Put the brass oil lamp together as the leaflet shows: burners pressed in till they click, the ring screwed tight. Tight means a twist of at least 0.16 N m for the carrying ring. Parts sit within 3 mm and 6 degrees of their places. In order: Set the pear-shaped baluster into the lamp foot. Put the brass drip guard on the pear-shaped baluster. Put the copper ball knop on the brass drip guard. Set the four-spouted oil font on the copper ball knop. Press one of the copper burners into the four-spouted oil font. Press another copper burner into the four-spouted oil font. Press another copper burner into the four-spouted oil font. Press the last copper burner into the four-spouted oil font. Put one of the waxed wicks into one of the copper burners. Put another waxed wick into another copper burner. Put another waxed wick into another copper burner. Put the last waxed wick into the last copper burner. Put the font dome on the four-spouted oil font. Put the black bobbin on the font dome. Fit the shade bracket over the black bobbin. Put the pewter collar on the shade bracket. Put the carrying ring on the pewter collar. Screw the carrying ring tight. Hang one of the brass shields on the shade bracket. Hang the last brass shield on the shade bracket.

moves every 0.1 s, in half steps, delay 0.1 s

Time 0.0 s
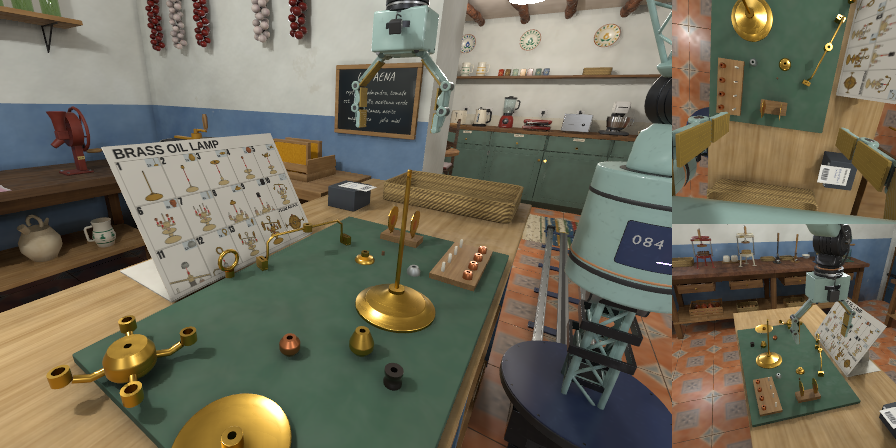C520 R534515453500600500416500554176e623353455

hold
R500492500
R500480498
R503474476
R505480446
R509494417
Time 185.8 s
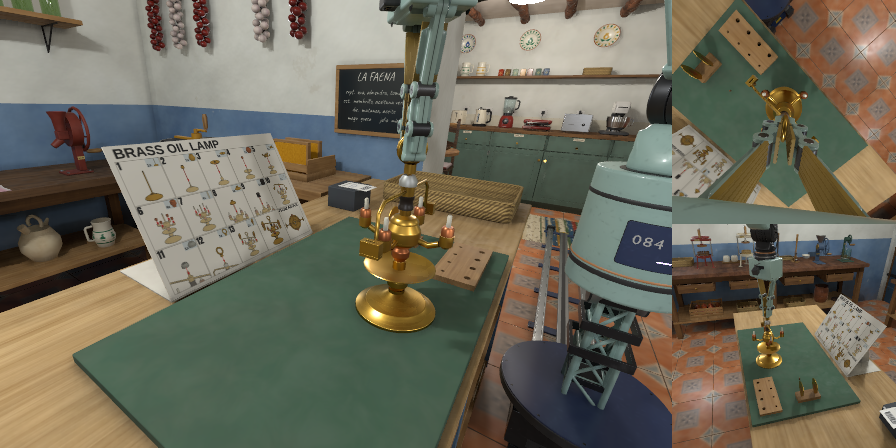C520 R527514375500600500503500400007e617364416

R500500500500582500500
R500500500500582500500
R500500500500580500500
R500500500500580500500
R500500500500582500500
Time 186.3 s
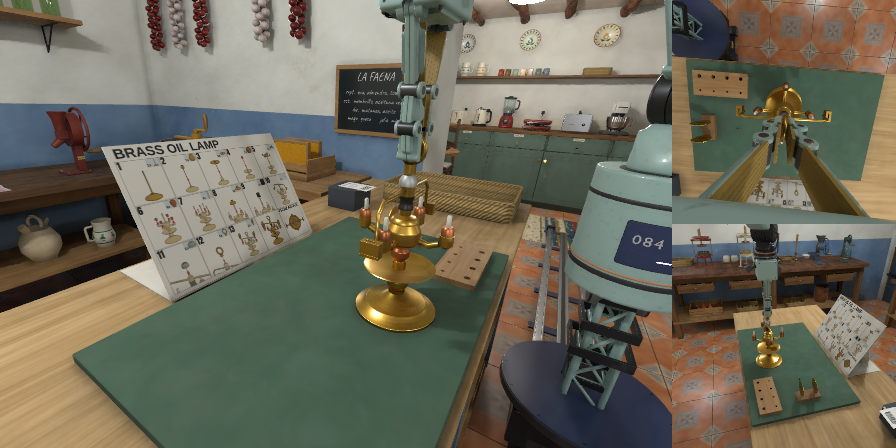C520 R527514375500600500434500425007e617364416

R500500500500582500500
R500500500500580500500
R500500500500580500500
R500500500500580500500
R500500500500582500500
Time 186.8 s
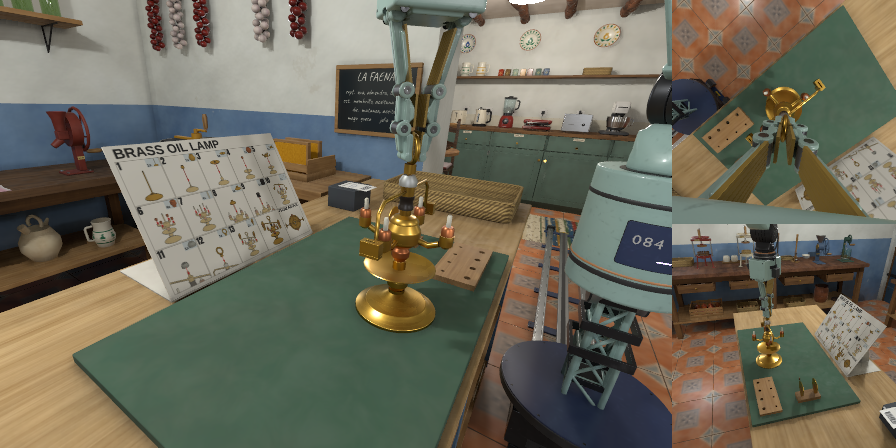C520 R527514375500600500400500490007e617364416

R500500500500582500500
R500500500500580500500
R500500500500580500500
R500500500500582500500
R500500500500582500500
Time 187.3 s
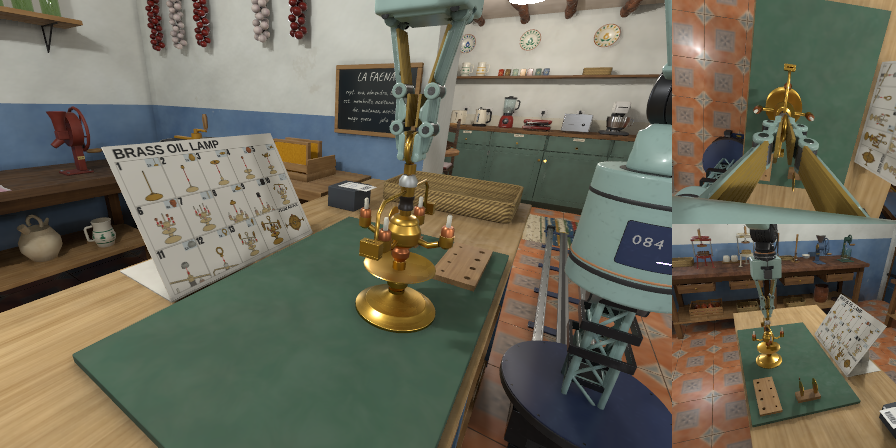C520 R527514375500600500421500561007e617364416

R500500500500580500500
R500500500500580500500
R500500500500582500500
R500500500500582500500
R500500500500580500500
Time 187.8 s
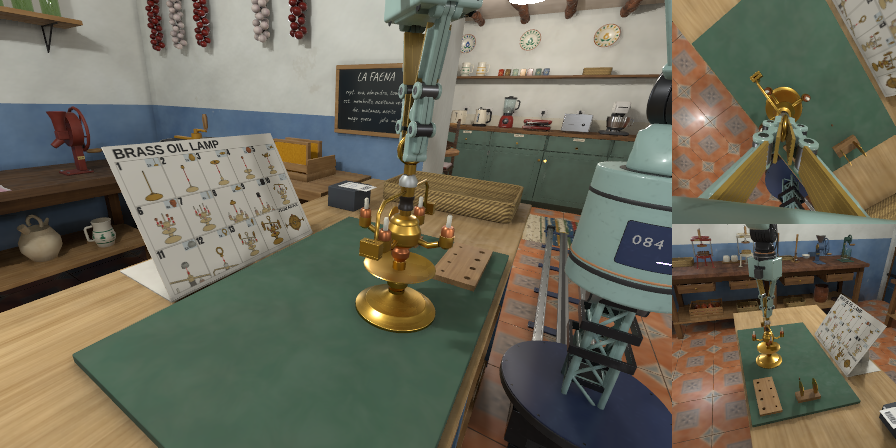C520 R527514375500600500485500599007e617364415

R500500502500580500500
R500500502500582500500
R500500502500582500500
R500500500500582500500
R500500500500582500500
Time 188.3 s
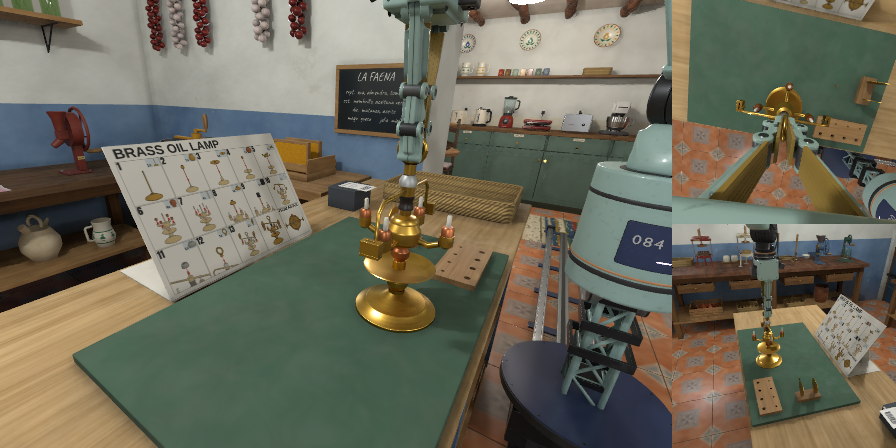C520 R527514375500600500557500582007e617364415

R500500500500580500500
R500500502500580500500
R500500502500580500500
R500500502500582500500
R500500500500582500500
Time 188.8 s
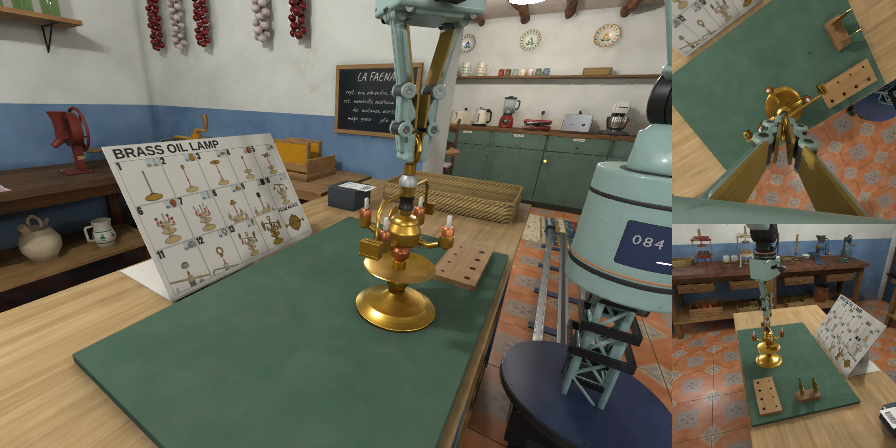C520 R527514375500600500598500521007e617364415

R500500500500580500500
R500500502500580500500
R500500502500582500500
R500500502500582500500
R500500500500568500500
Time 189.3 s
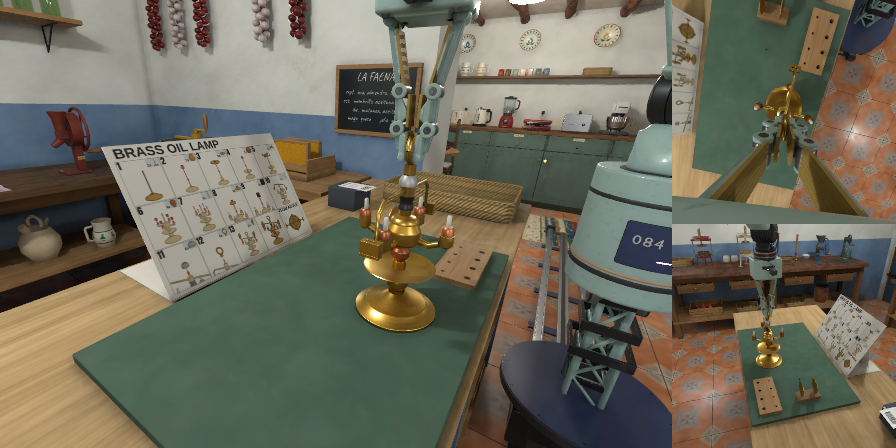C520 R527514375500600500586500448007e616364415

R500500500500538500500
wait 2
R500500502500500500540
R500500502500500500540
R500500500500500500540
R500500500500500500540
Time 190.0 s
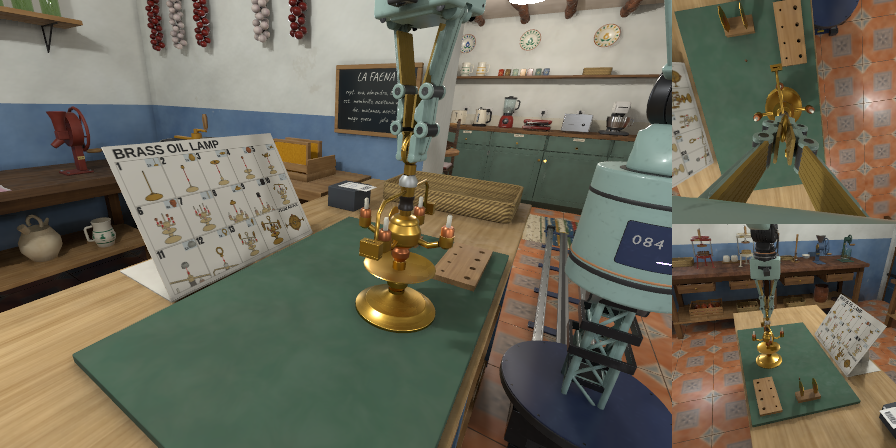C520 R527514375500600500565500424007e616364416

R500500500500498500540
R500500502500498500540
R500500502500500500540
R500500500500500500538
hold
hold
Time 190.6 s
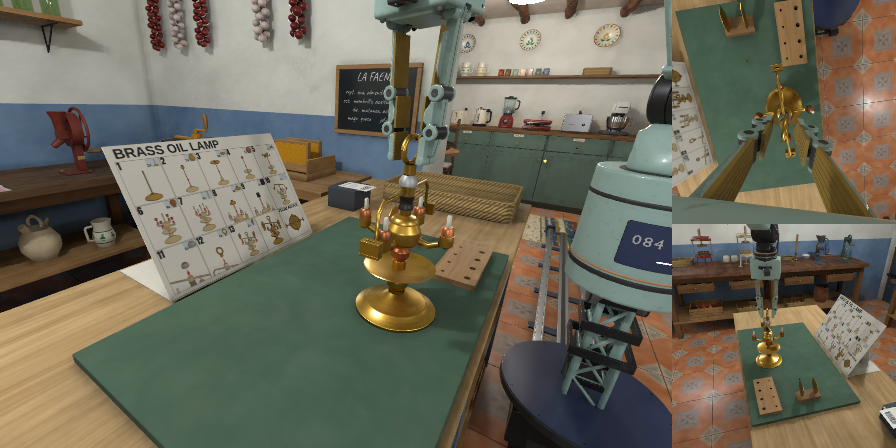C520 R527514375500600500565500424046e616364416

hold
R500500500500474500500
R500500500500440500500
R500500500500422500500
R500500500500420500500
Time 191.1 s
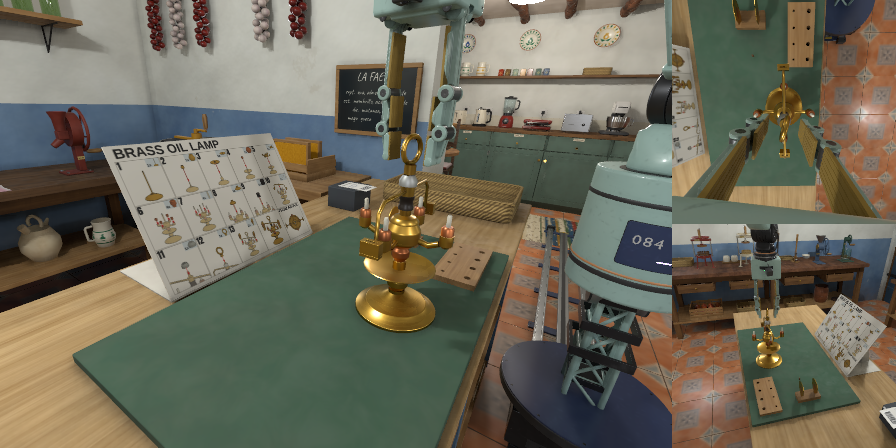C520 R527514375500600500580500439056e616364416

R500500500500418500500
R500500500500418500500
R500500500500420500500
R500500500500420500500
R500500500500420500500
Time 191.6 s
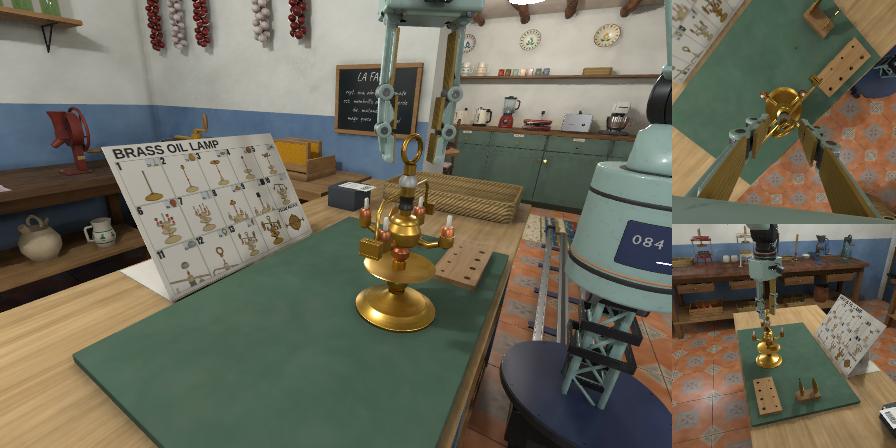C520 R527514375500600500599500511056e616364415

R500500500500418500500
R500500500500420500500
R500500500500420500500
R500500500500420500500
R500500500500418500500
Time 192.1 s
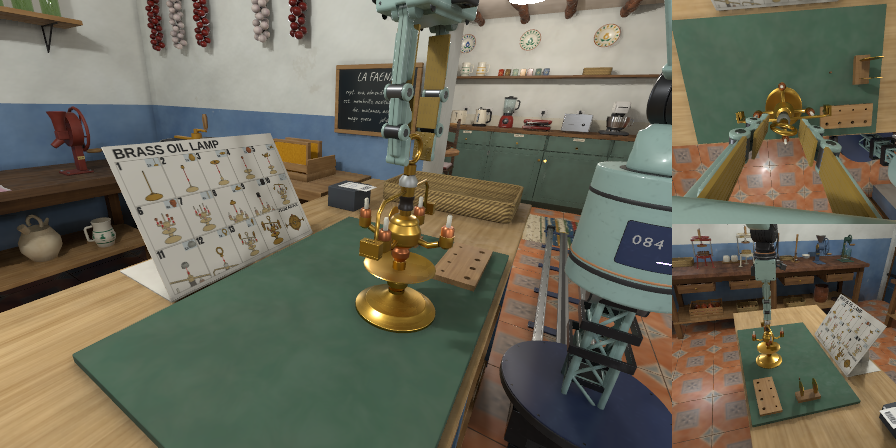C520 R527514375500600500565500576056e617364415

R500500500500418500500
R500500500500418500500
R500500500500420500500
R500500500500420500500
R500500500500420500500
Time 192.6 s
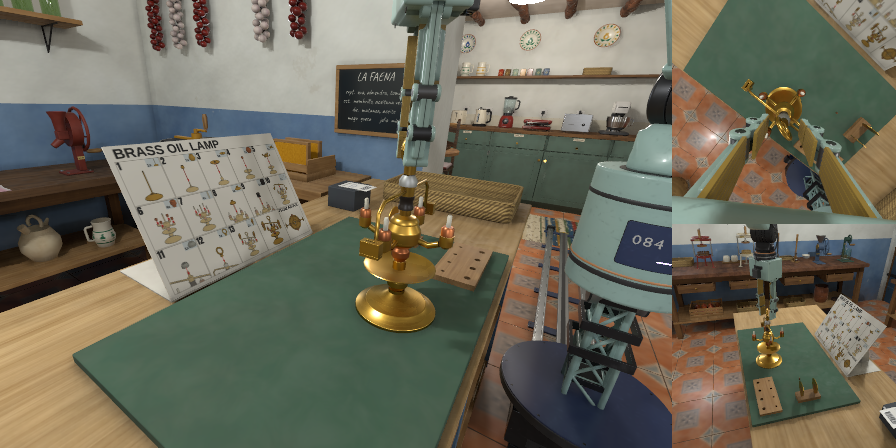C520 R527514375500600500495500600056e617364416

R500500500500420500500
R500500500500420500500
R500500500500418500500
R500500500500420500500
R500500500500420500500
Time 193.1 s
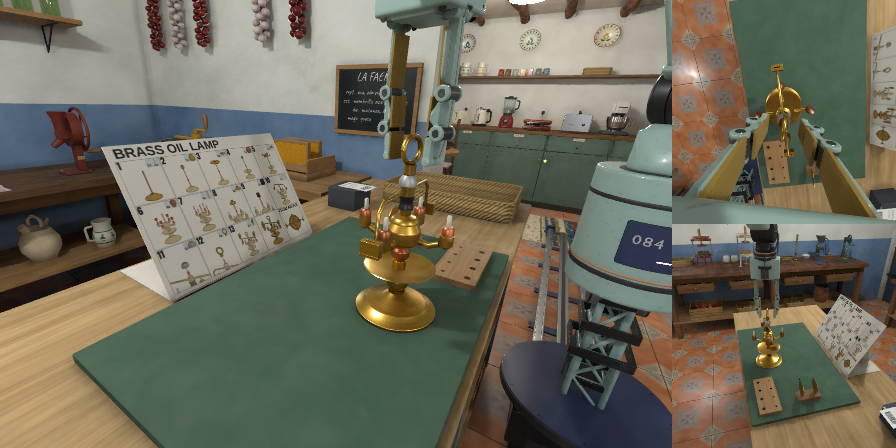C520 R527514375500600500428500569056e617364416

R500500500500420500500
R500500500500420500500
R500500500500418500500
R500500500500418500500
R500500500500420500500
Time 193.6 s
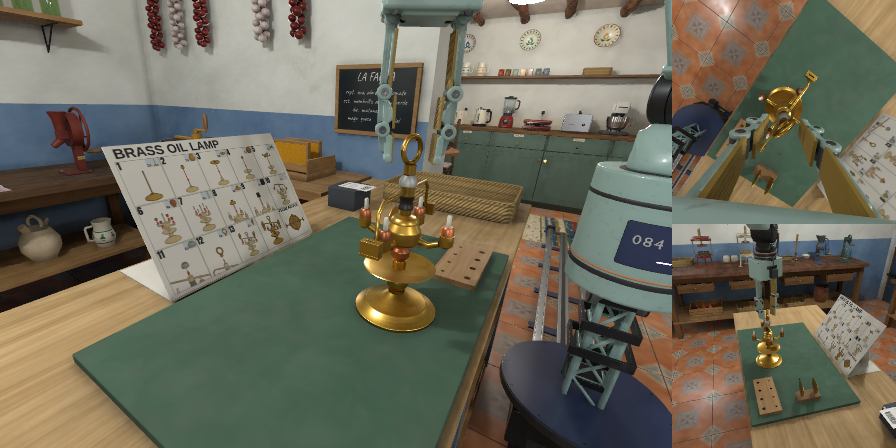C520 R527514375500600500400500501056e617364416

R500500500500420500500
R500500500500420500500
R500500500500420500500
R500500500500418500500
R500500500500418500500
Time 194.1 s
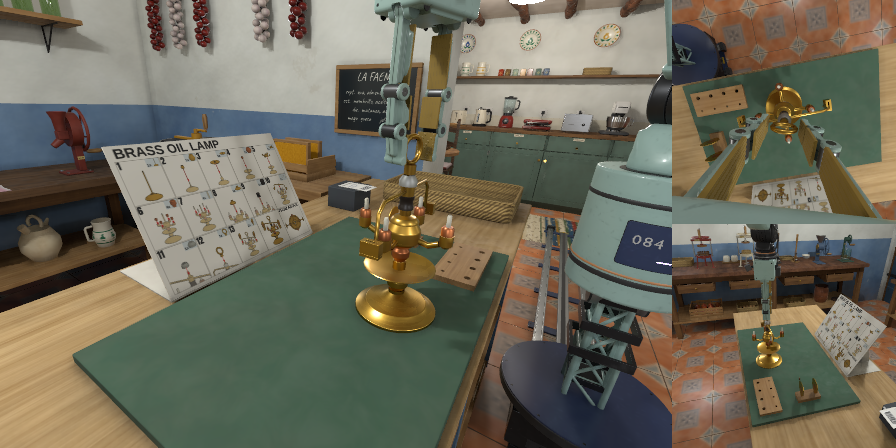C520 R527514375500600500426500432056e616364416

R500500500500420500500
R500500500500420500500
R500500500500418500500
R500500500500424500500
R500500500500454500500
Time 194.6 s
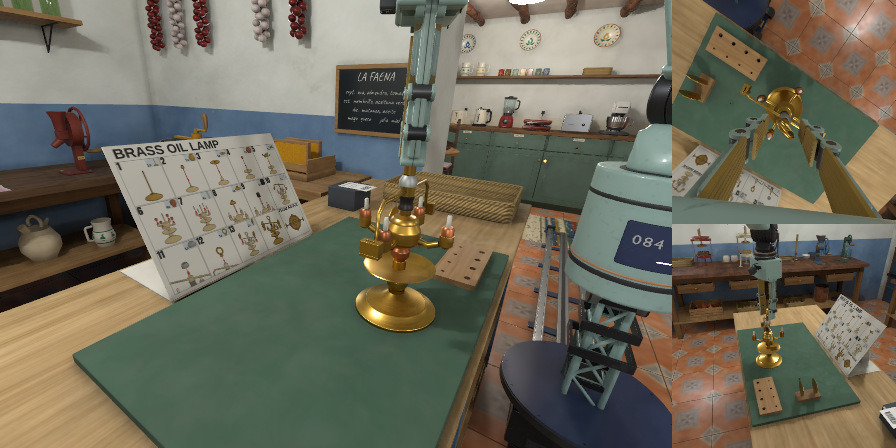C520 R527514375500600500493500400056e616364415

R500500500500484500500
hold
R500500500500502500460
R500500500500502500460
R500500500500500500460
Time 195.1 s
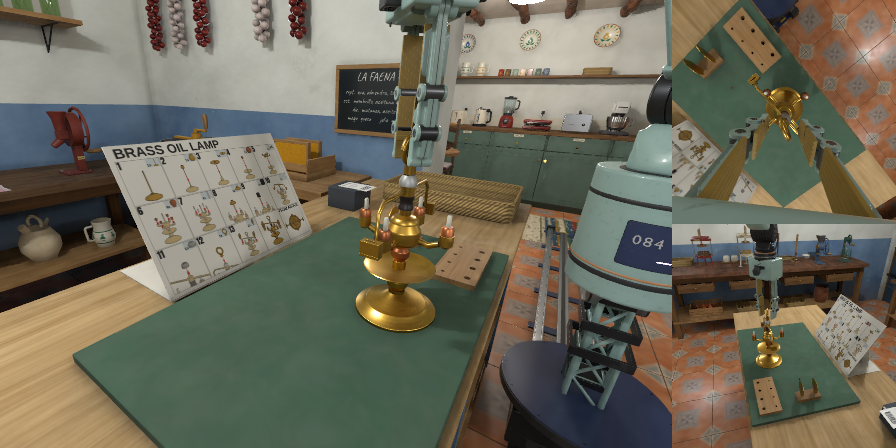C520 R527514375500600500514500401056e616364415

hold
R500500500500500500460
R500500500500500500470
hold
hold
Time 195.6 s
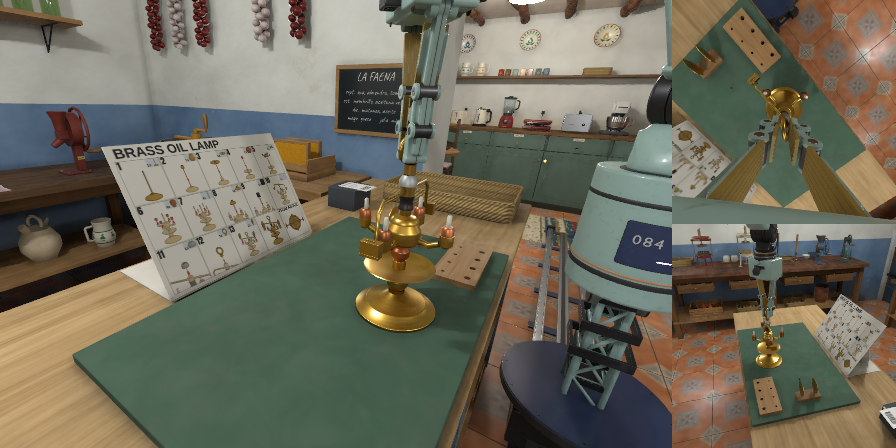C520 R527514375500600500515500401013e616364415

hold
hold
R502500500500506500500
R502500500500534500500
R502500500500564500500
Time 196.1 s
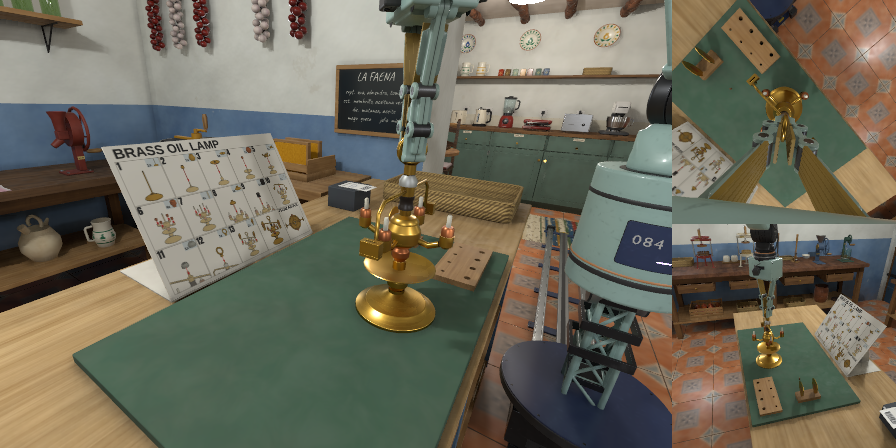C520 R527514375500600500510500401007e616364415

R500500500500578500500
R500500500500582500500
R500500500500582500500
R502500500500582500500
R500500500500582500500
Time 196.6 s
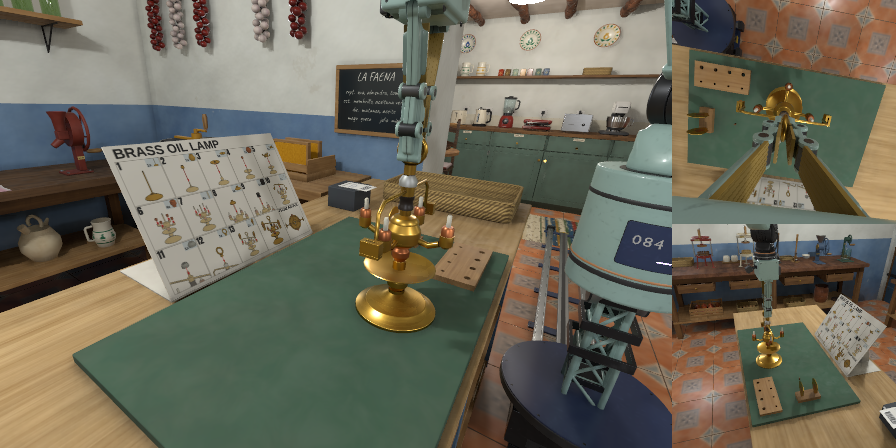C520 R527514375500600500441500419007e616364416

R500500500500582500500
R500500500500580500500
R500500500500580500500
R500500500500582500500
R500500500500582500500
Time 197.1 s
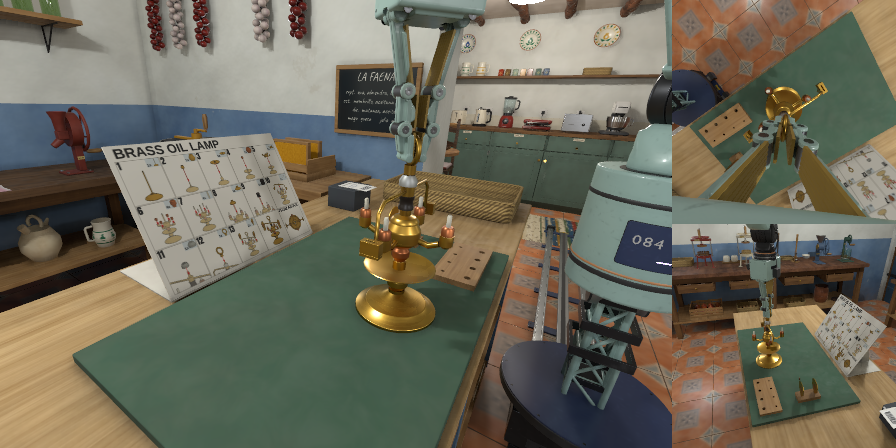C520 R527514375500600500402500481007e617364416

R500500500500580500500
R500500500500580500500
R500500500500580500500
R500500500500582500500
R500500500500582500500
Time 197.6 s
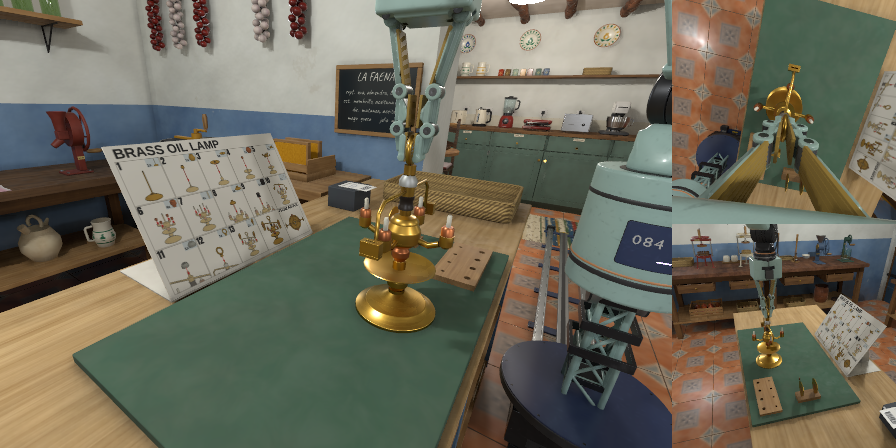C520 R527514375500600500416500554007e617364416

R500500500500580500500
R500500500500580500500
R500500500500582500500
R500500500500582500500
R498500500500580500500
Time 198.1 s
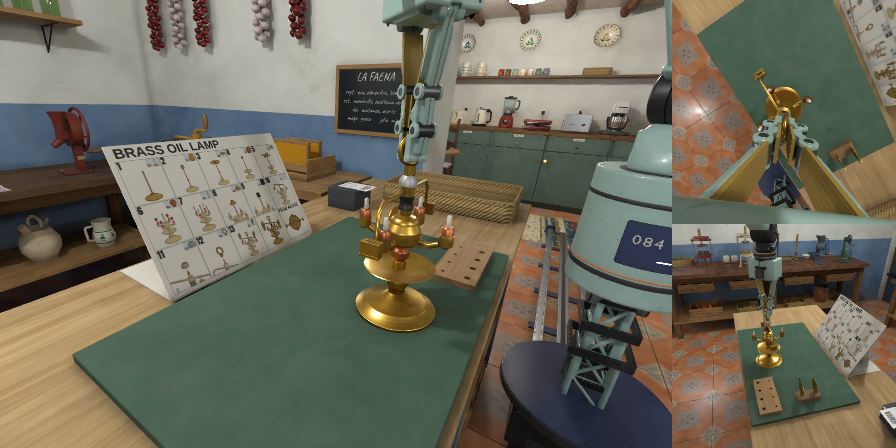C520 R527514375500600500476500597007e617364416

R498500500500580500500
R500500500500582500500
R500500502500582500500
R500500502500580500500
R500500502500580500500
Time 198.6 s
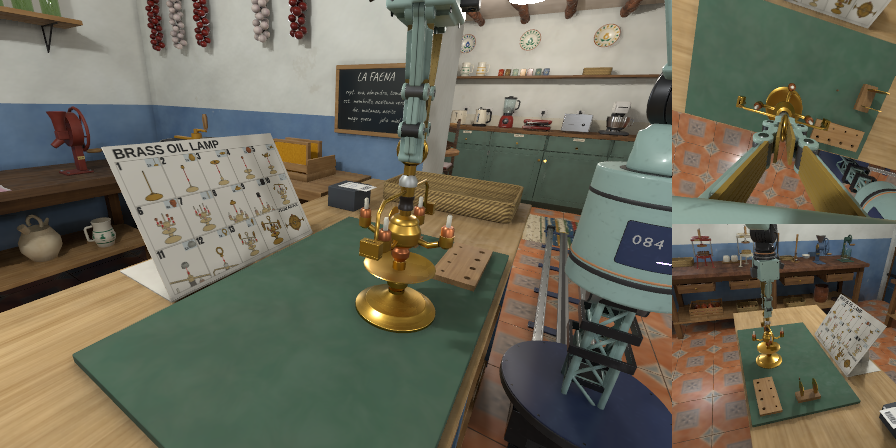C520 R527514375500600500549500587007e617364415

R500500502500582500500
R500500502500582500500
R500500502500580500500
R500500502500580500500
R500500502500582500500
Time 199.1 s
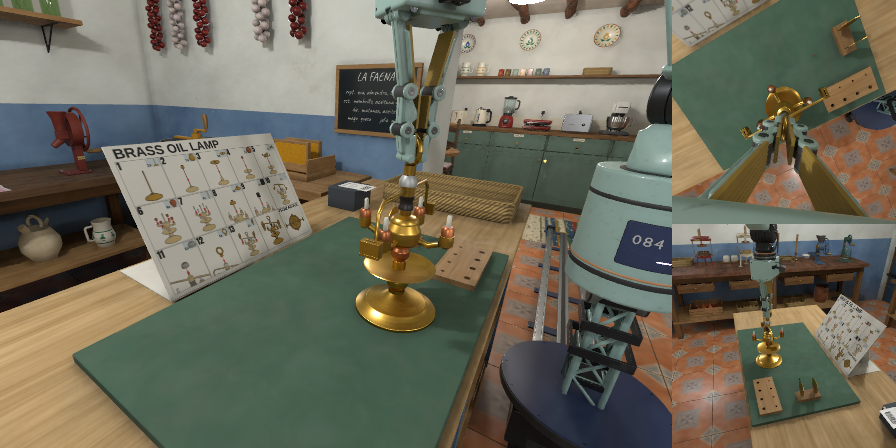C520 R527514375500600500595500530007e617364415

R500500502500582500500
R500500502500580500500
R500500502500580500500
R500500502500582500500
R500500502500582500500
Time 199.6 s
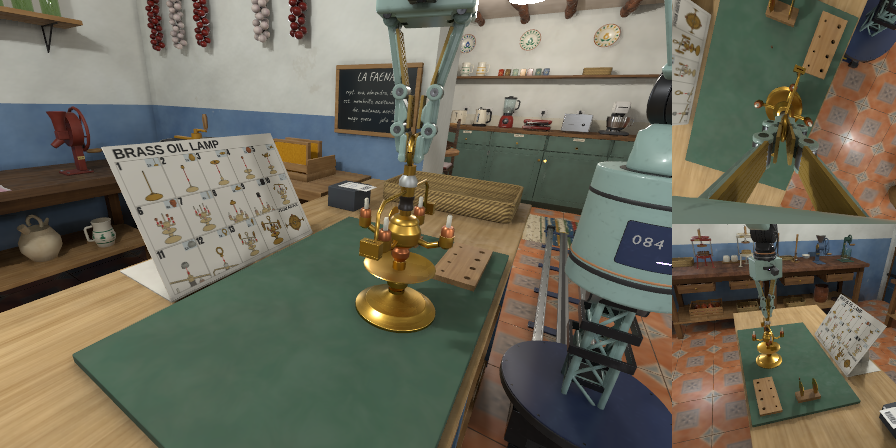C520 R527514375500600500590500456007e616364415

R500500502500572500500
R500500502500540500500
R500500502500512500500
hold
hold
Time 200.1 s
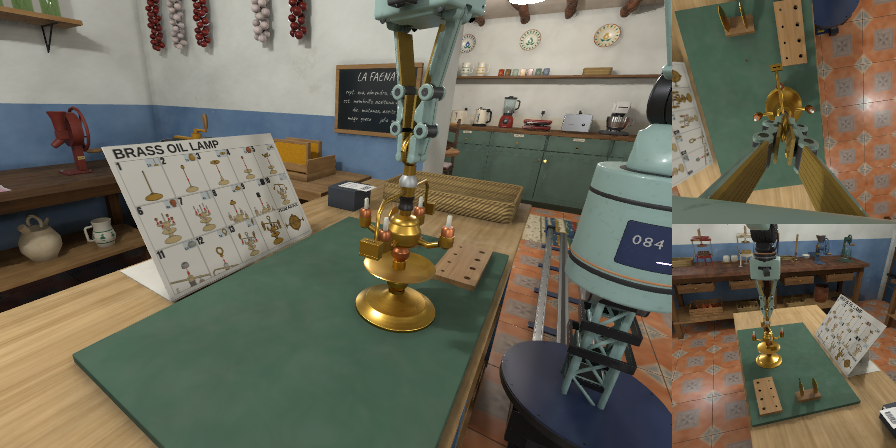C520 R527514375500600500565500424007e616365415

R502500502500500500540
R502500502500500500540
R500500502500498500540
R500500500500498500539
hold
hold
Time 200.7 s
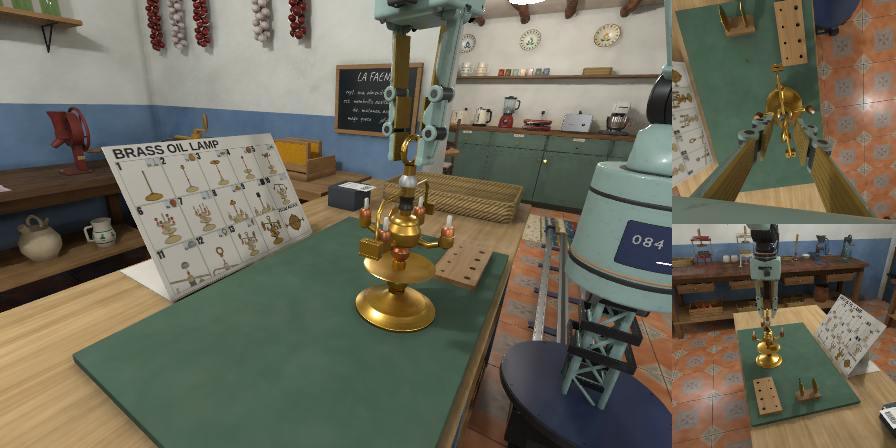C520 R527514375500600500565500424045e616364416

hold
hold
R500500500500490500500
R500500500500460500500
R500500500500432500500
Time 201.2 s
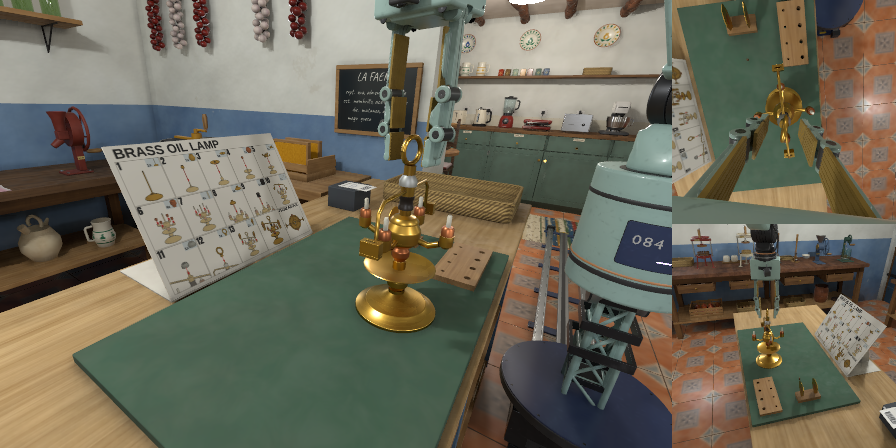C520 R527514375500600500567500426055e616364416

R500500498500418500500
R500500500500416500500
R500500500500418500500
R500500500500418500500
R500500500500418500500
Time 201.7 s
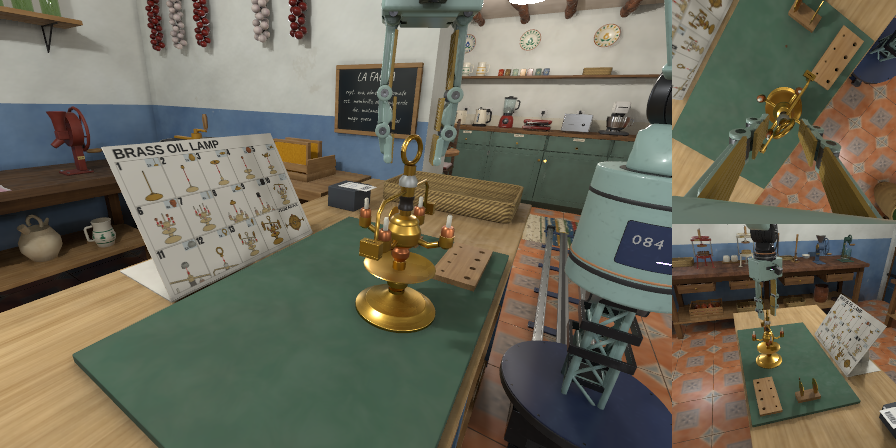C520 R527514375500600500600500495055e616364415

R500500500500418500500
R500500500500418500500
R500500500500418500500
R500500500500418500500
R500500500500418500500
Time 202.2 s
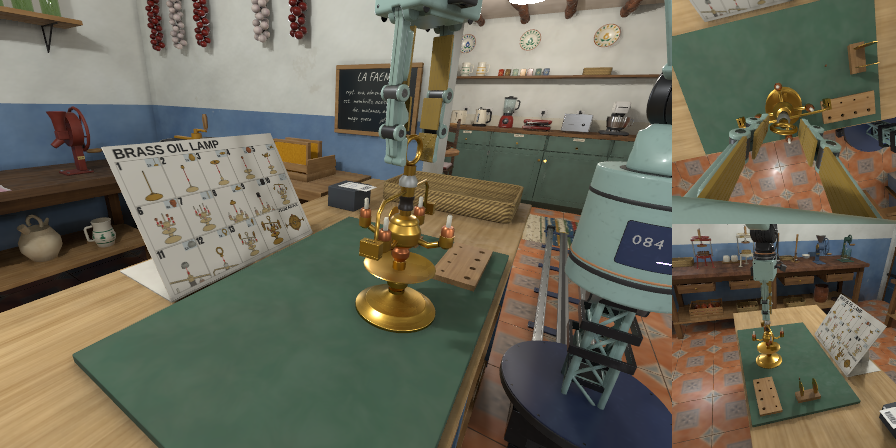C520 R527514375500600500575500566055e617364415

R500500500500418500500
R500500500500418500500
R500500500500418500500
R500500500500418500500
R500500500500434500500
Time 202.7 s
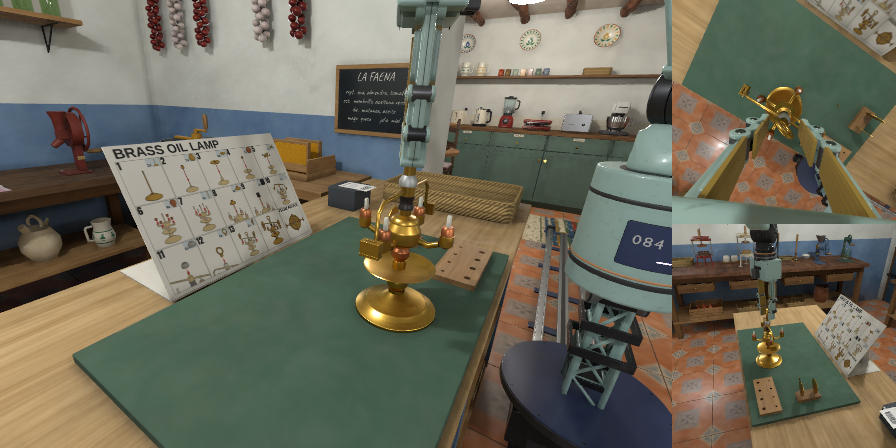C520 R527514375500600500508500600055e617364415

R500500500500466500500
hold
hold
R500500500500502500460
R500500500500500500460
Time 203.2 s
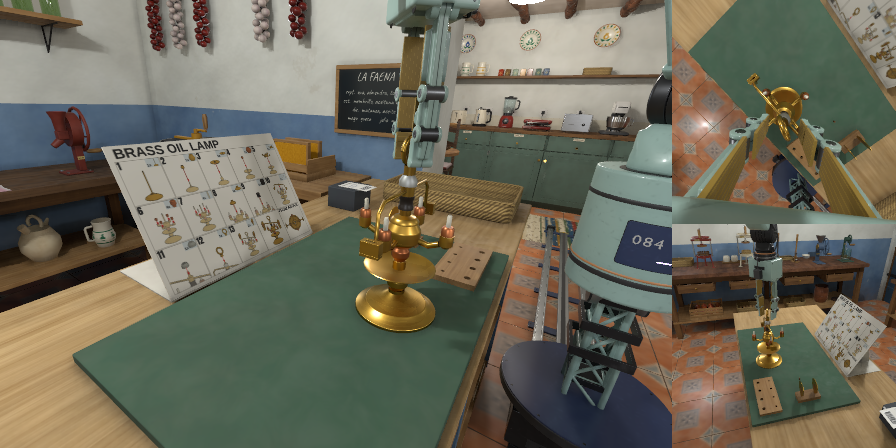C520 R527514375500600500485500599055e617364416

R500500500500500500460
hold
R500500500500500500460
R500500500500500500470
hold
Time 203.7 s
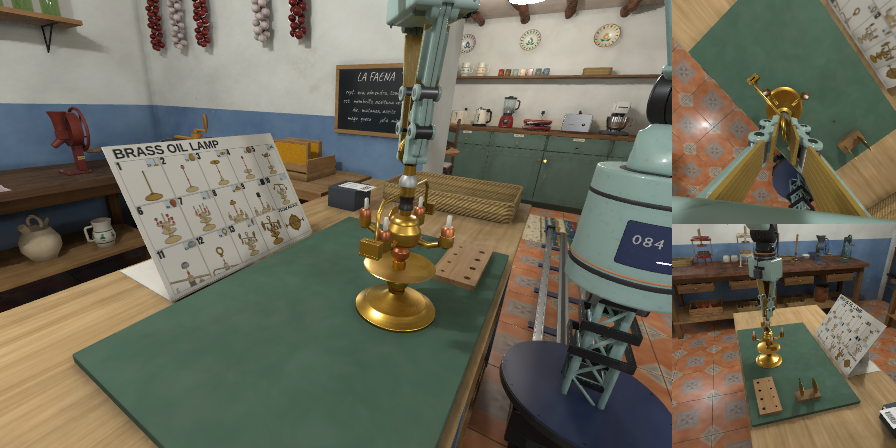C520 R527514375500600500485500599009e617364416

hold
R500500500500516500500
R500500500500548500500
R500500500500574500500
R500500500500584500500
